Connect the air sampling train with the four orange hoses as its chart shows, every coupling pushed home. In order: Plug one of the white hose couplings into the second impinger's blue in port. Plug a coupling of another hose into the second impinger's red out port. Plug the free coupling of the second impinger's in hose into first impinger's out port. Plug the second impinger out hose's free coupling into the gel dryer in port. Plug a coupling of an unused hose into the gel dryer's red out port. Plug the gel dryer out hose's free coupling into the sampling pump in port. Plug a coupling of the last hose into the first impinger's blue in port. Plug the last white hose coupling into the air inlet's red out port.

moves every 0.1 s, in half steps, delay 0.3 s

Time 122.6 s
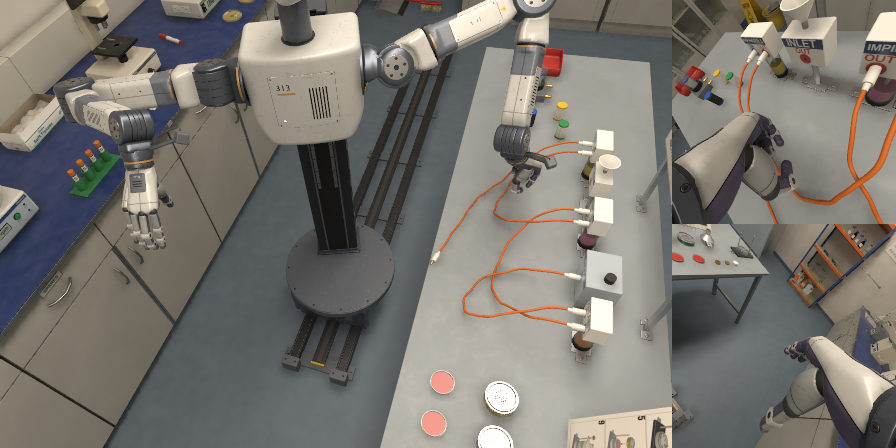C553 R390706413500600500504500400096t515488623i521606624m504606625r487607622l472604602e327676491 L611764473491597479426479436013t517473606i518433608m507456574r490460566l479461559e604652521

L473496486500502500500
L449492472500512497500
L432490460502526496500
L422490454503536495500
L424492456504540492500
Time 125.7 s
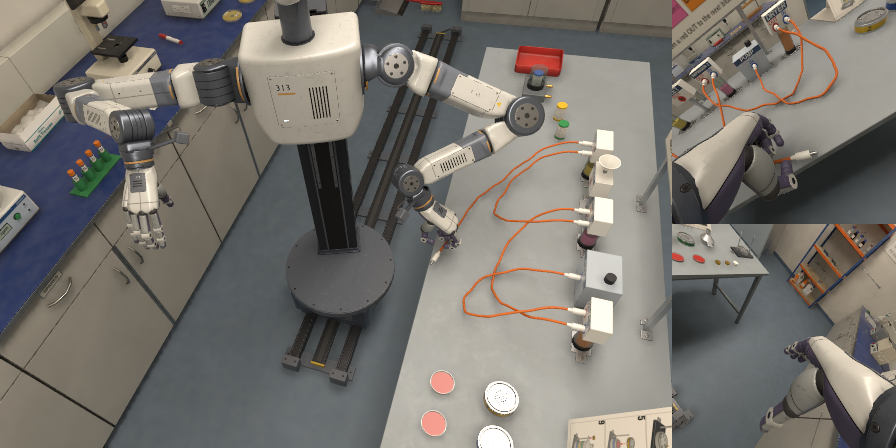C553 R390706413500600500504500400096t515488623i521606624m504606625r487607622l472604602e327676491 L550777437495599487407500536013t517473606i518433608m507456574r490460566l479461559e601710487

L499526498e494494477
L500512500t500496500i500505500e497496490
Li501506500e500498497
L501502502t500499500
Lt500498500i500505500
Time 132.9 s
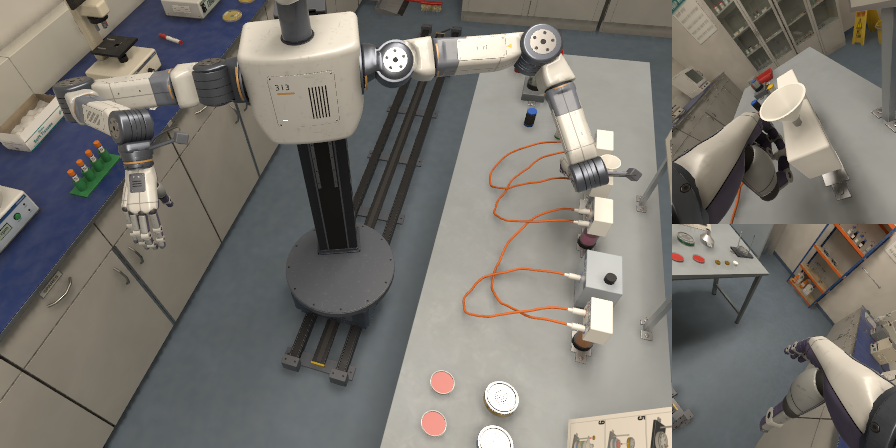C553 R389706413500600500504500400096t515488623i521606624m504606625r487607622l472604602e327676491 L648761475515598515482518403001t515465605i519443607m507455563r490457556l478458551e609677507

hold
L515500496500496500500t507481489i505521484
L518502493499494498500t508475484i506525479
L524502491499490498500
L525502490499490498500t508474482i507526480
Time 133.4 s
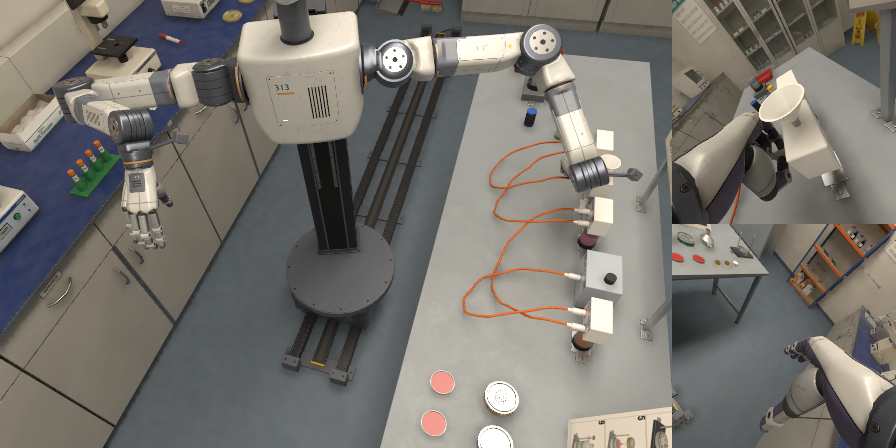C553 R389706413500600500504500400096t515488623i521606624m504606625r487607622l472604602e327676491 L648761475515598515482518403001t514465605i519443607m507455563r490457556l478458551e609678507

L530504489499490498500i506526480
L530506489499492498500
L528506490499494498500
hold
hold
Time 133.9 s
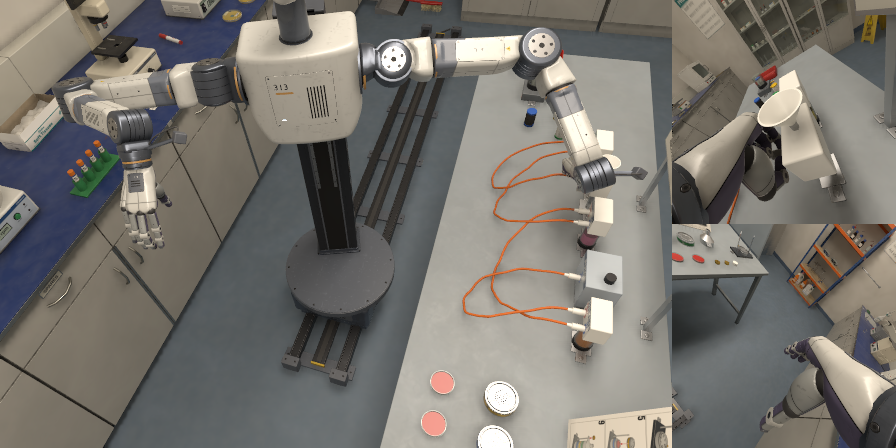C553 R388706413500600500504500400096t515488623i521606624m504606625r487607622l472604602e327676491 L649761474515598516488518402000t510463604i518443607m507455563r490457556l478458551e609679505

hold
hold
hold
L505502496500504503500t506487493i503516491
L500502500501508504500t500501500i500501500
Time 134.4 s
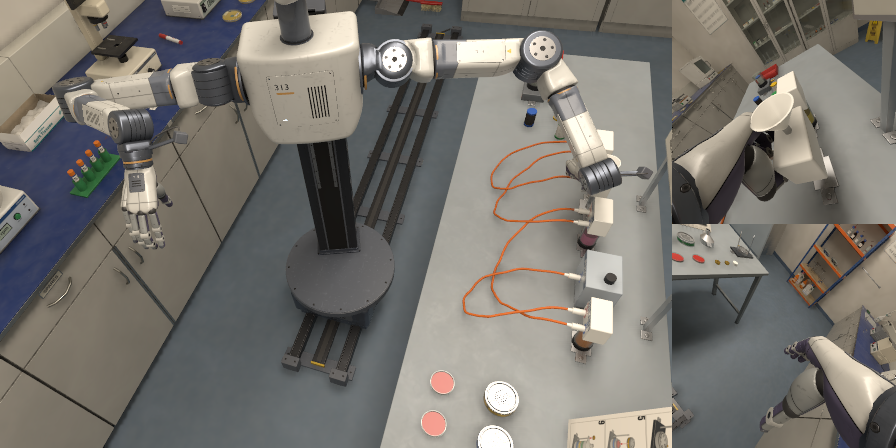C553 R389706413500600500504500400096t515488623i521606624m504606625r487607622l472604602e327676491 L652761474516598516491517402000t511462604i519442608m507455563r490457556l478458551e609680504

L498504501501508504500t500502500i500498500
L494504502501508502500t500504501i500497499
L483502508500512490500t502506501i500496499m500501503r500501502l500501501
L474500513497516480500t503504501i499498499m500501505r500500503
L469500512497500480500l500501501
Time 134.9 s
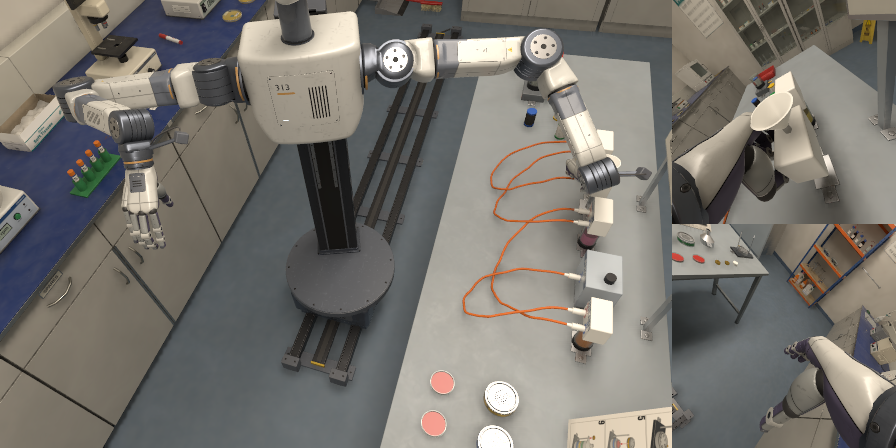C553 R390706413500600500504500400096t515488623i521606624m504606625r487607622l472604602e327676491 L652762474515598515487517402002t511464604i518440609m507455563r490457556l478458551e609679506

L473502508497478487500t505497501i500505500m499500509r500502508l501502508
L483504504499470496500
L490504500500476497500t503497501i500505500r500502506
Lt502502501i501505500
L496500501t501503500i501505500
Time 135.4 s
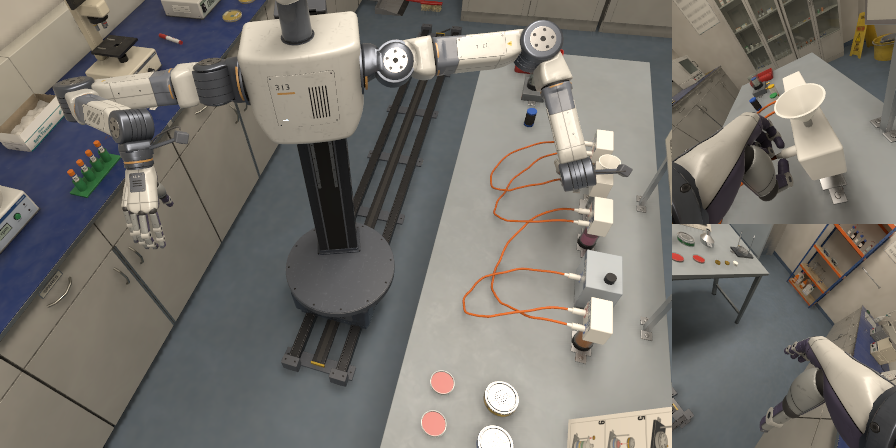C553 R389706413500600500504500400096t515488623i521606624m504606625r487607622l472604602e327676491 L646762476527595514491517402005t515468606i518440608m506457571r490459562l478461556e609677508

L498498501i500505500
Lt500499499i500501499
L507500497t500492497i501506496m500500498r500500498l500500499
L512500493t501486494i502511492m500500497r500500497l500500497
L517500489t502485493i503513491l501500497
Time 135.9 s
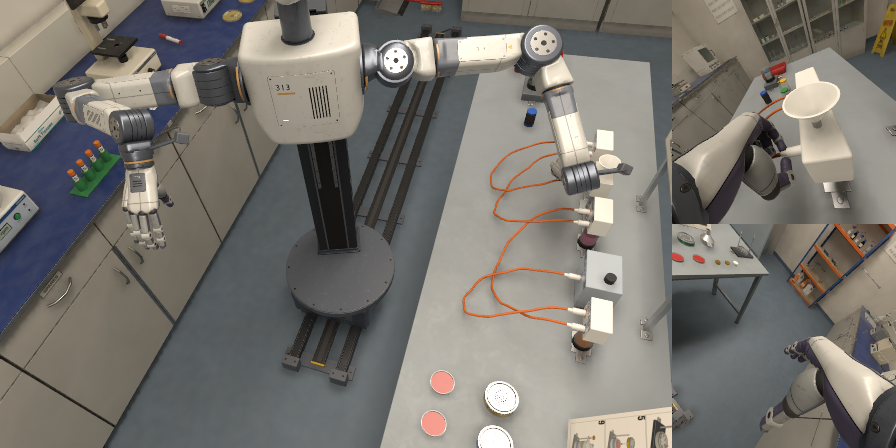C553 R389706413500600500504500400096t515488623i521606624m504606625r487607622l472604602e327676491 L645762476526595516499517402003t518469606i519446609m506456574r490460566l479461559e609678507

L520498489t503485493i502514491m500500497r500500497
L524500488t504486493i502515491m500500497r500500497l501499498
L530502486t504486493m500500497l501499498
L533504484i503517490m500500497r500500497l500500498
L536504484497500500500t505486493i504518489m500500497l500500498
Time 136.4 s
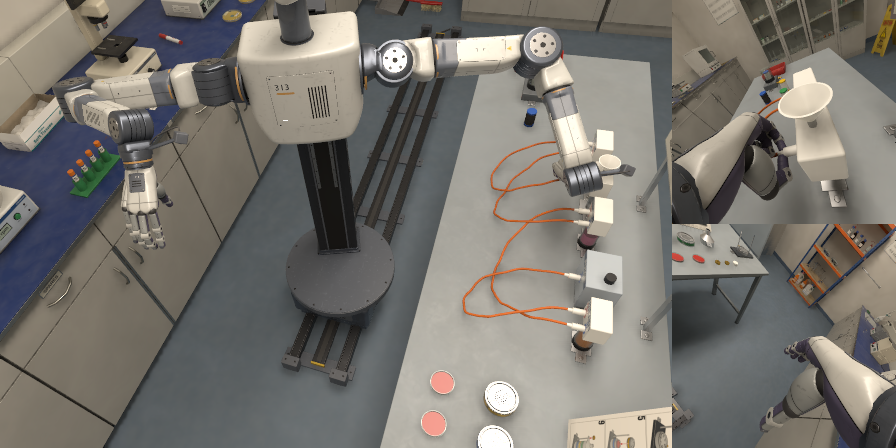C553 R389706413500600500504500400096t515488623i521606624m504606625r487607622l472604602e327676491 L646762475526595517498518402000t515463604i519446607m506456571r490460563l479461557e609679506

Li504519488m500500497r500500497l500500498
L527502486
Lt506487492i505521486m500500497r500499498l500499498
hold
hold
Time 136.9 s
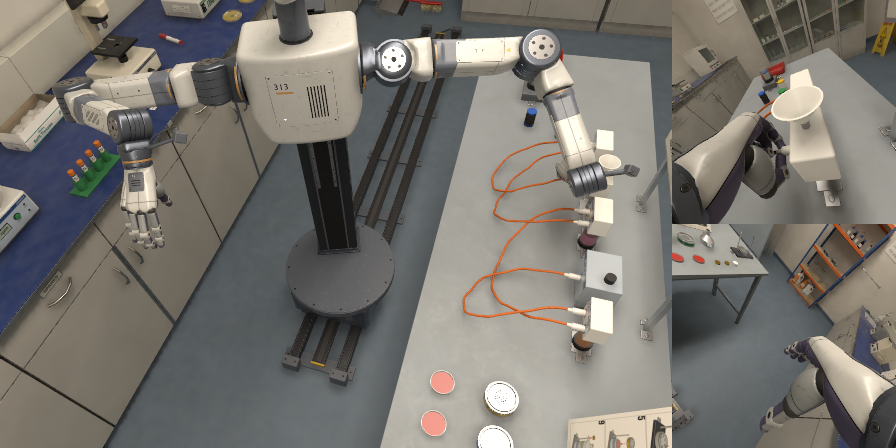C553 R388706413500600500504500400096t515488623i521606624m504606625r487607622l472604602e327676491 L648762475526595516499517401000t513460604i518444609m506456566r490460559l479460553e609680505

L518502491t506490494i504519488m500499500
L512502496t505498498i502508493m500500504r500501502l501501502
L504502499t504508501i500496497m500499508r500501506l501501506
L500502503t504512503i499492498m500501509l500501505
L495500504t504513504i499491499
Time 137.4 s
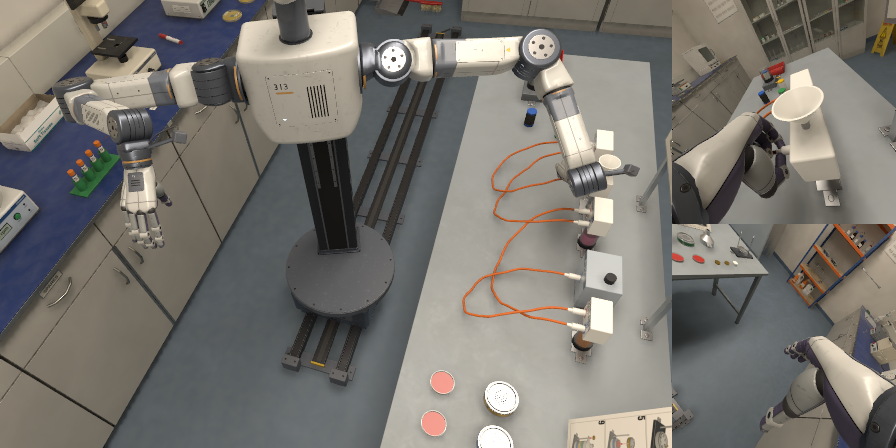C553 R389706413500600500504500400096t515488623i521606624m504606625r487607622l472604602e327676491 L648762475527595516499517401000t513459604i518444609m506456563r491459557l479459551e609679505

L489498506t502509501i499492500m500501504r500500502l500500502
L488486504t500503500i499497501m500500502r500500502
L486472501l500500502
L476454499r499500502
L460440501i500501500
